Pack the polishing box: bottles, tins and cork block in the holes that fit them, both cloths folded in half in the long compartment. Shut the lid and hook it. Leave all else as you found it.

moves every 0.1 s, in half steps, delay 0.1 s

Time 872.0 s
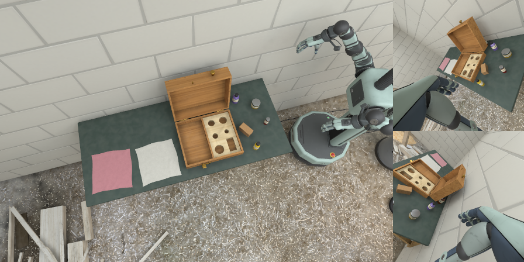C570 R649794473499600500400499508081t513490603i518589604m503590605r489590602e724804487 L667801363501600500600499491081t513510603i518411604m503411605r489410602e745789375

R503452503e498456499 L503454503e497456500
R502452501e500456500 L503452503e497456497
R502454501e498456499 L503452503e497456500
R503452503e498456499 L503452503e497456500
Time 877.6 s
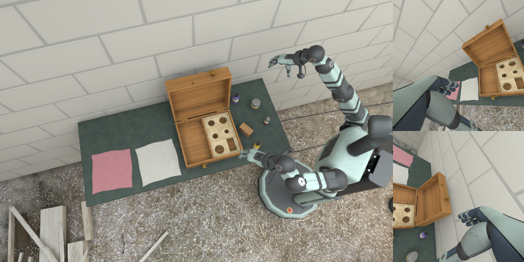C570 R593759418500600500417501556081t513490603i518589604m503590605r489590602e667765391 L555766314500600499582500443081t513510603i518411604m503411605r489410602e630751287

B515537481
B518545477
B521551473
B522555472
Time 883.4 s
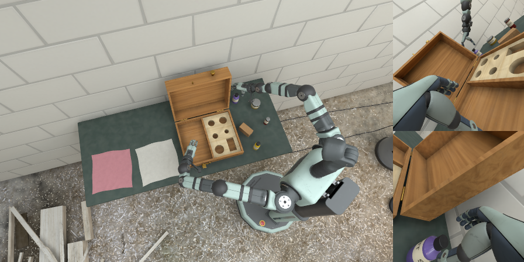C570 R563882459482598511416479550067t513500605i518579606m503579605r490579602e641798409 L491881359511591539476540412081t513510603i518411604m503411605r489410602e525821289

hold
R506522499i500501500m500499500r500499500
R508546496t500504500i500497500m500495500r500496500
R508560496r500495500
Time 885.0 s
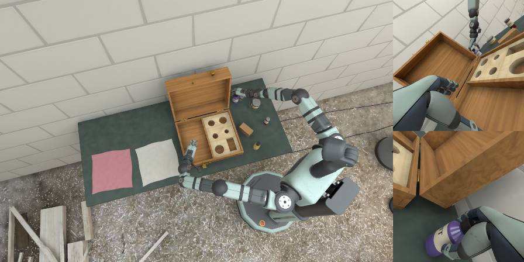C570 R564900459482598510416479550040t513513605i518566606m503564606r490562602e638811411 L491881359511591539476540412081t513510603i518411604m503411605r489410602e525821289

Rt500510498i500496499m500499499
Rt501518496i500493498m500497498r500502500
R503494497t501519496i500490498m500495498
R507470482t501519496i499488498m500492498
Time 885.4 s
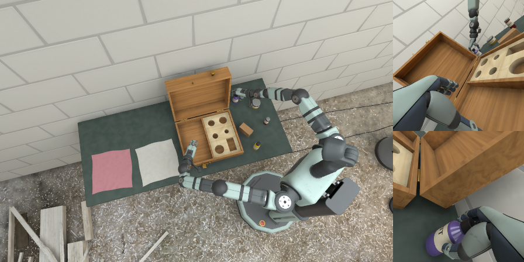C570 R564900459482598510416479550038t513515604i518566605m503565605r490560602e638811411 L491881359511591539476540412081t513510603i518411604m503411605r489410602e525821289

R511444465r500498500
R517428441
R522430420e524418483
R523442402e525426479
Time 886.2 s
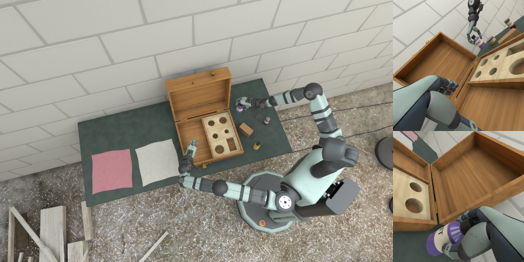C570 R566881429482598511416479550038t513514604i517565605m503564605r490558602e643785404 L491881359511591539475540412081t513510603i518411604m503411605r489410602e525821289

R403494455
R393498467
R395496471
R396496472500498500500
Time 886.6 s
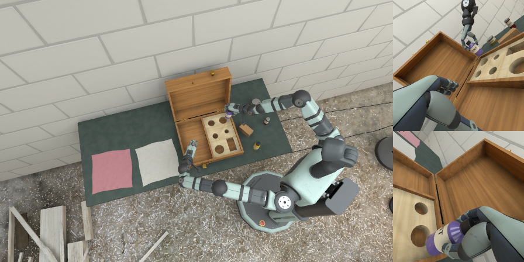C570 R545880420482598511416479550038t513514604i517565605m503564605r490558602e629788396 L490882359511591539476540412081t513510603i518411604m503411605r489410602e525821289

R397498471
R406506473
R420516478
R450530488
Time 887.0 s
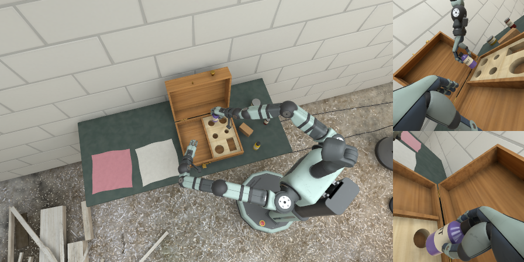C570 R523882414483598510415480549038t513514604i517565605m503564605r490558602e615799386 L490881359511591539476540412081t513510603i518411604m503411605r489410602e525821289

R479534494
R498522499
hold
hold
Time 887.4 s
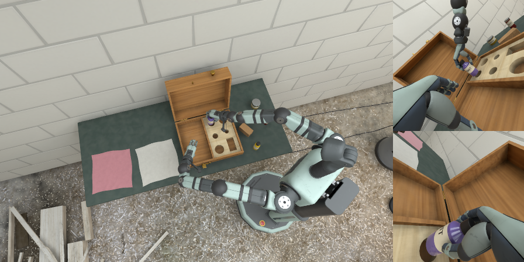C570 R518888412482598510415480549038t513514604i517565605m503564605r490558602e609810382 L490882359511591539476540412081t513510603i518411604m503411605r489410602e525820289

hold
hold
hold
R504496501
R506496502
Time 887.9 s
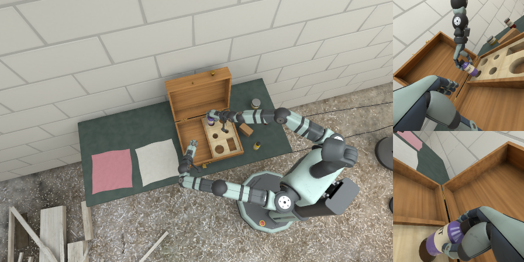C570 R518888412482598510415479549038t513514604i517565605m503564605r490558602e609810382 L490882359511591539476540412081t513510603i518411604m503411605r489410602e525821289

hold
hold
hold
R508506496
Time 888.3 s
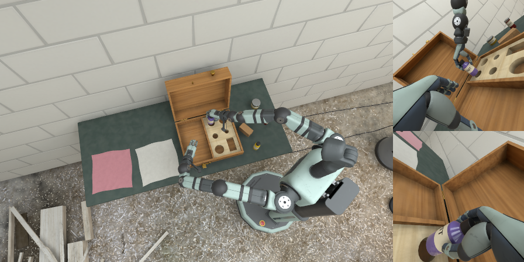C570 R518888413482598510415479549038t513514604i517565605m503564605r490558602e609810383 L490881359511591539476540412081t513510603i518411604m503411605r489410602e525821289

R512514494498500499500
R511524496
R507530498
R505534497
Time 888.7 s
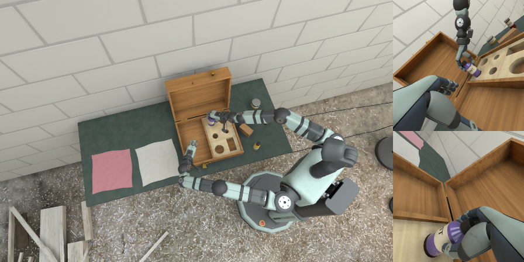C570 R519892412483598510415480549038t513514604i517565605m503564605r490558602e609811383 L490881359511591539476540412081t513510603i518411604m503411605r489410602e525821289

R506528499
R504516501
hold
hold
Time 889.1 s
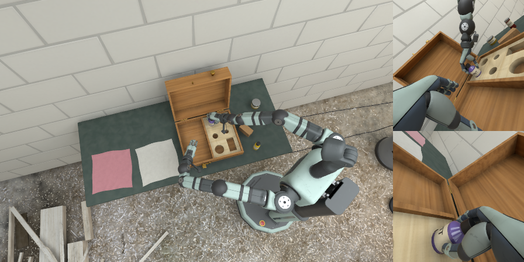C570 R519897412483598509415480549038t513514604i517565605m503564605r490558602e609816383 L490882359511591539476540412081t513510603i518411604m503411605r489410602e525821289

hold
hold
R504498498
Rt500510498i500494499m501496499
Rt500499500i500499500m500499500
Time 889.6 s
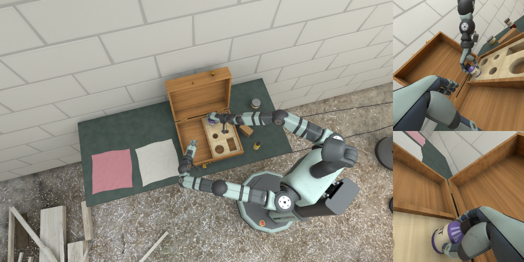C570 R519897412483598510415480549038t513514604i517565605m503564605r490558602e609817383 L490881359511591539476540412081t513510603i518411604m503411605r489410602e525821289

R506496499i500501500m500501500r500501500
hold
Rt500501500i500501500m500501500r500502500
R503494500t500499500i500501500m500501500r500502500
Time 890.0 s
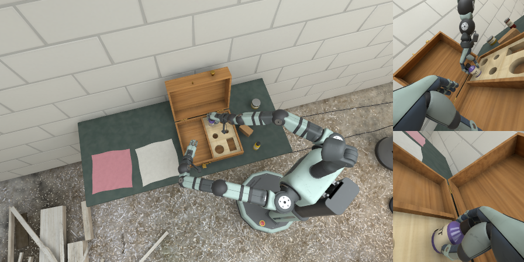C570 R519897412483598510415480549042t513512604i518567605m503566605r490559602e609816383 L490882359511591539476540412081t513510603i518411604m503411605r489410602e525821289

R504478498t500495500i500505500m500505500r500506500
R504450498t500491500i500510500m500509500r500511500
R514426501498500499500t500498500i500503500m500503500r500507500
R529410506t500500499r500505500
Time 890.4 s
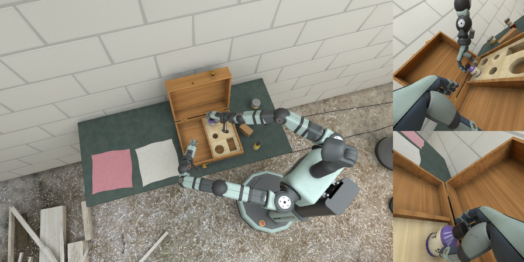C570 R519890412483598510415480549054t513506605i518574605m503572605r490568602e609812383 L490882359511591539476540412081t513510603i518411604m503411605r489410602e525821289

R553420514497496497500t500502500i500496500
R579448520498494496500i500498500r500502500
R599478524497492495500e565442547
R606494522497492495500e568456550
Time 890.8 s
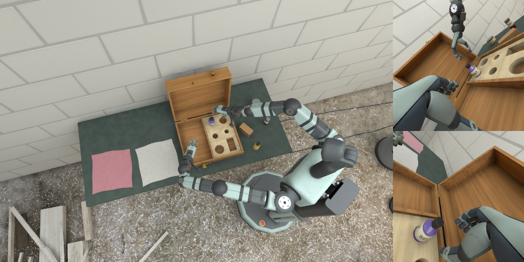C570 R532877415485599508413483547050t513508604i518571605m503571605r490571602e618794388 L490881359511591539476541412081t513510603i518411604m503411605r489410602e525821289

R607504517497492495500
R608510510498490493500
R608514500498490493500
R607516495497492495500
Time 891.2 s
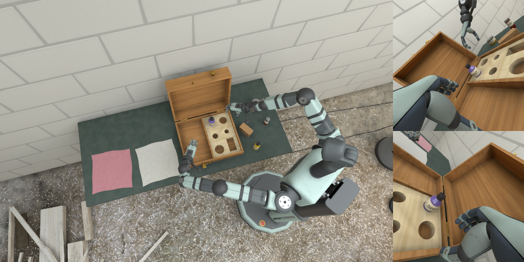C570 R554878419489599505410487541050t513508605i518571605m503571605r490571602e633785397 L491881359511591539476540412081t513510603i518411604m503411605r489410602e525821289

R606518493497492495500
R606520493498492493500
R607520492498492493500
R607520492498492496500
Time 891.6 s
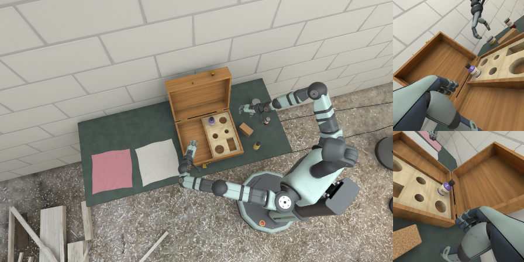C570 R577882417493600503407492536050t513508605i518571605m503571605r490571602e646780402 L491881359511591539476540412081t513510603i518411604m503411605r489410602e525821289

R607518492498492496500
R604518492498492493500
R600518491498492493500
R593518493497492495500
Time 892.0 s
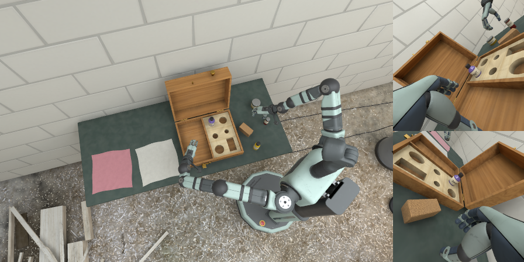C570 R599886416497600502405496531050t513508605i518571605m503571605r490571602e662779407 L491881359511591539476540412081t513510603i518411604m503411605r489410602e525821289

R580516493498494496500
R561512495500494497500
R537506496500496497500
R517502498
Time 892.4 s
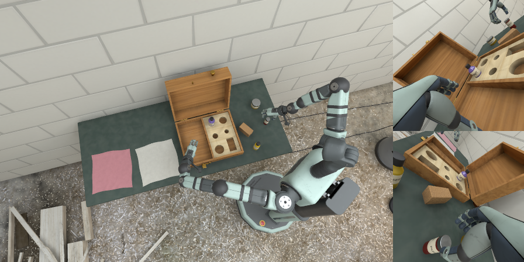C570 R614889414499600500403499526050t513508605i518571605m503571605r490571602e675780409 L491881359511591539476540412081t513510603i518411604m503411605r489410602e525821289

hold
hold
hold
hold
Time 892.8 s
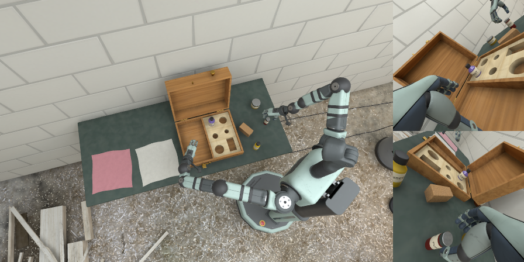C570 R615889414500600500403500526050t513508605i518571605m503571605r490571602e676780409 L491881359511591539476540412081t513510603i518411604m503411605r489410602e525821289

hold
R501500498
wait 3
R505522504t500503500i500496500m500496500r500497500
R507542508t500505500i500495500m500495500r500495500
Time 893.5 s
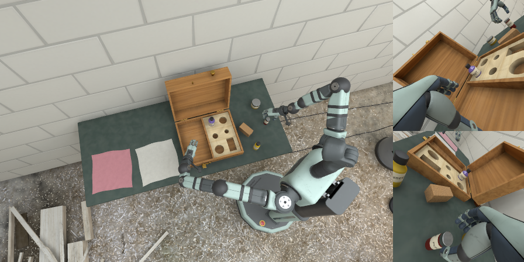C570 R615890414500600500403500526050t513508605i518571605m503570605r490571602e676781409 L491881359511591539476540412081t513510603i518411604m503411605r489410602e525821289

R505548507i500495500m500495500r500495500e491546526
R503542503t500501500i500499500m500499500r500496500
R503524500t500505500i500497500m500498500
Rt500501500i500499500
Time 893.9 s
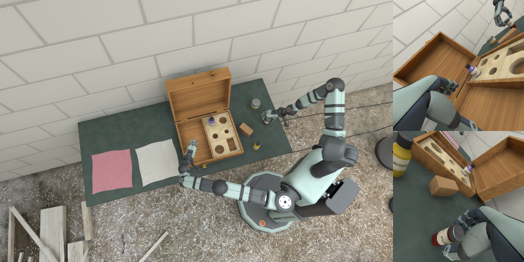C570 R616900415500600500403500526041t513512605i518566605m503566605r490565602e674789413 L491881359511592539476540412081t513510603i518411604m503411605r489410602e525821289

Rt500502500i500498500
Rt500508499i500495500m500497500r500495500
Rt500503500i500497500r500497500
Rt500504500i500495500m500494500r500494500
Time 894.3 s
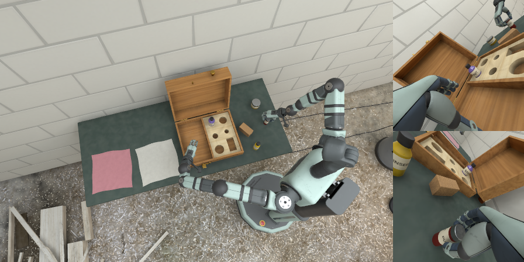C570 R616900415500600500403500526032t513518604i517562605m503563605r490562602e674790414 L491881359511591539476540412081t513510603i518411604m503411605r489410602e525821289

Rt500505500i500493500m500492500r500493500
Rt500509500i500490500m500490500r500490500
Rt500510500i500496500m500495500r500494500
Rt500503499i500497499m500499499r500495500
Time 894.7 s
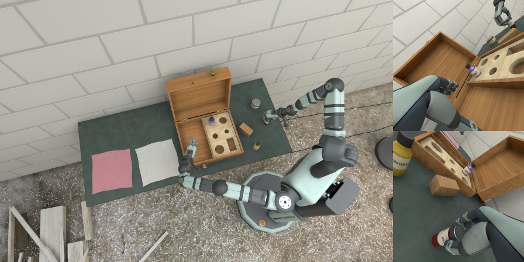C570 R616900415500600500403500526023t513521605i518556606m503555606r490553603e674790414 L491881359511591539476540412081t513510603i518411604m503411605r489410602e525821289

Rt501510497i500494498m501498498
Rt501516495i499489497m501495498
Rt502519494i499488496
R501494498t502519494i499487496m500493498
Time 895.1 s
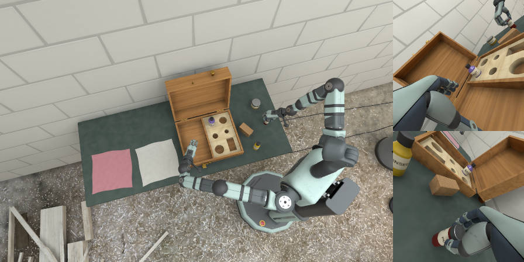C570 R616900415500600500403500526021t513522605i518557606m503555605r490550603e674790414 L491881359511591539476540412081t513510603i518411604m503411605r489410602e525821289

R501470498r500498500
R497440497
R478422490
R454420483
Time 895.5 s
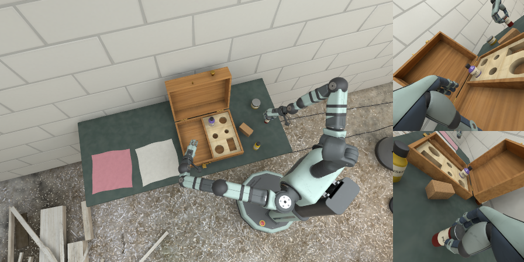C570 R615892415500600500403500526021t513522604i517556606m503555605r490548603e676784411 L491881359511592539476540412081t513510603i518411604m503411605r489410602e525821289

R428444478
R408472474
R399490472
R396494472
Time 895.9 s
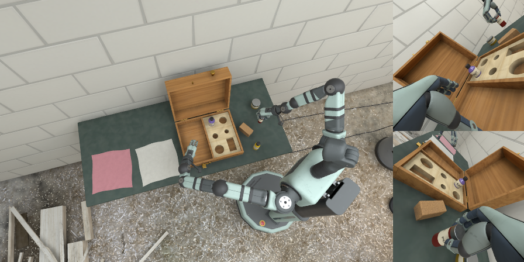C570 R598882411500600500403500526021t513522604i517556606m503555605r490548603e665775404 L491881359511591539476540412081t513510603i518411604m503411605r489410602e525821289

R399494469
R400494468
R399494469500500500500
R399494472
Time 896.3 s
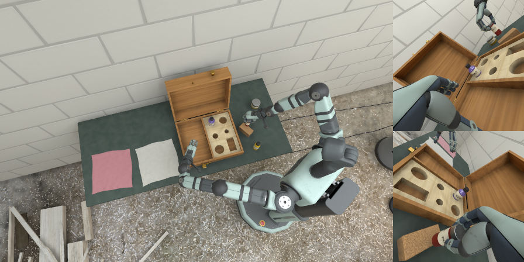C570 R576881404500600500403500526021t513522604i517556606m503555605r490548603e645775398 L491881359511591539476540412081t513510603i518411604m503411605r489410602e525821289

R399496472
R401498473
R411506477
R427516479
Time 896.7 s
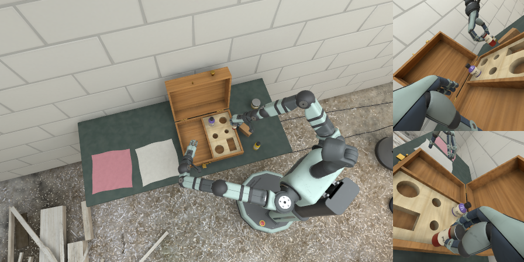C570 R553881399500600500404500526021t513522604i517556606m503555605r490548603e630780391 L490882359511591539476540412081t513510603i518411604m503411605r489410602e525821289

R454530486
R483534496
R499522502
hold
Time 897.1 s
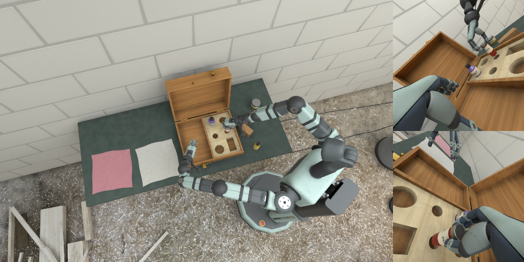C570 R545887396500600500404500526021t513522604i517556606m503555605r490548603e621788387 L490882359511591539476540412081t513510603i518411604m503411605r489410602e525821289

hold
hold
R503508503
R503518505500500503500
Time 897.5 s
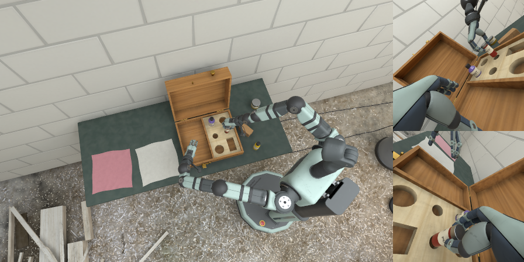C570 R545888396500600500404500526021t513522604i517556606m503555605r490548603e620789388 L491881359511591539476540412081t513510603i518411604m503411605r489410602e525821289

R503528505
R505530504
R504532501
R503528500
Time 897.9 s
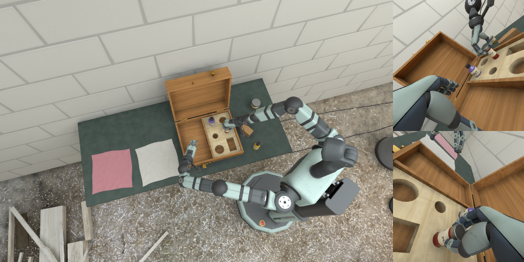C570 R545894397499600500404499526021t513522604i517556606m503555605r490548603e619793389 L490882359511591539476540412081t513510603i518411604m503411605r489410602e525821289

R503516500
hold
hold
Rt501514496i500490497m501495498
R503498500t500505499i500497499m500498499
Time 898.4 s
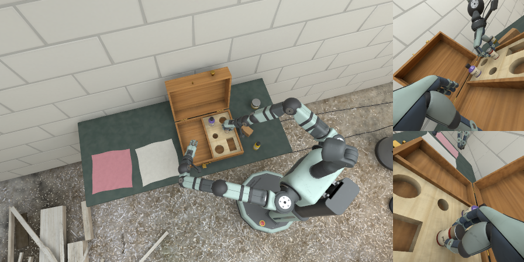C570 R545897397499600500403499526021t513522604i517556606m503555605r490548603e618796389 L491881359511591539476540412081t513510603i518411604m503411605r489410602e525821289

Rt500499500i500501500m500501500
R503496500r500501500
Ri500501500m500501500r500502500
R504490498t500499500m500501500r500502500
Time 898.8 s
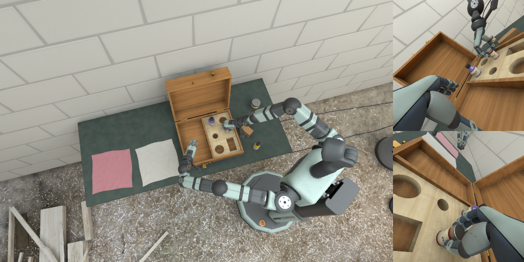C570 R545897397499600500403499526024t513520605i518558606m503556606r490549603e618796389 L490882359511591539476540412081t513510603i518411604m503411605r489410602e525821289

R505466497t500497500i500503500m500503500r500504500e512484504
R512442494500496500500t500499500i500501500m500502500r500502500e523462503
R535432482500486503500t500496500i500504500m500505500r500505500
R561436467499474504500t500494500i500506500m500507500r500508500
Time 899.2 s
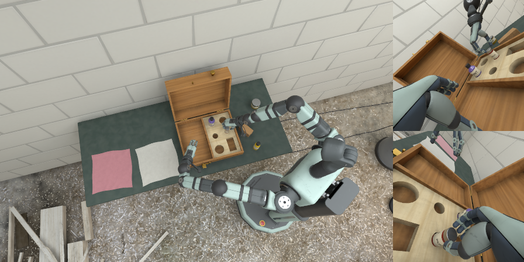C570 R546889396499600500403499524028t513519605i518560606m503559606r490552603e621791390 L490882359511591539476540412081t513510603i518411604m503411605r489410602e525821289

R581462458499464504500t500491500i500509500m500509500r500513500
R592488451499460504500t500490500i500510500m500510500r500516500
R596502449499458504500t500491500i500509500m501509500r500512500
R596506449499458504500t500494500r500510499
